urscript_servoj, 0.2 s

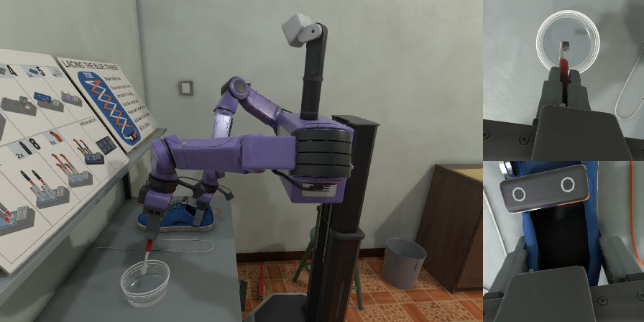R joints 128 -9 38 108 -69 -40 115, 442 1 45, 29 -2 -96, -8 -100 0, 72. L joints 141 64 38 112 -60 -81 65, 513 329 196, 26 3 -97, 4 -100 -2, 9. Torso joints 739. Base. Camera 321 885 567, -4 -95 -31, -100 4 2
servoj([2.2397, -0.1523, 0.6719, 1.8933, -1.2065, -0.6944, 2.0138]) # right
rq_move(59) # right
servoj([2.4613, 1.1124, 0.6645, 1.9561, -1.0558, -1.4161, 1.1426]) # left
rq_move(231) # left
set_torso([0.739])
set_base([0.000, 0.000, 0.0000])

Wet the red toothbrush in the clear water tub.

servoj([2.2576, -0.1501, 0.6720, 1.9295, -1.2343, -0.6806, 2.0394]) # right
rq_move(85) # right
servoj([2.5174, 1.1042, 0.6703, 2.0007, -1.0010, -1.4661, 1.2064]) # left
rq_move(255) # left
set_base([0.000, 0.000, 0.0004])
